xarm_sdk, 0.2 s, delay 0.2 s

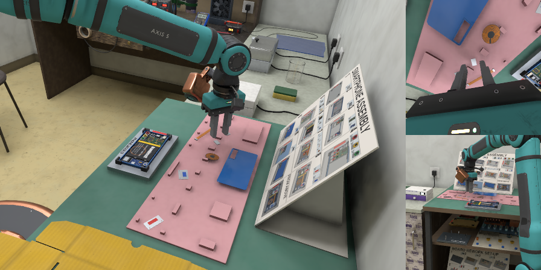R 603 421 47, 0 0 -100, -67 -74 0, 30. Camera 749 -311 523, -21 81 -55, 95 31 9
arm.set_servo_cartesian([602.7, 420.7, 47.5, 179.9, -0.1, -42.1])
arm.set_gripper_position(230)

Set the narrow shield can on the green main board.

arm.set_servo_cartesian([603.1, 420.6, 29.4, 179.9, -0.1, -42.2])
arm.set_gripper_position(129)
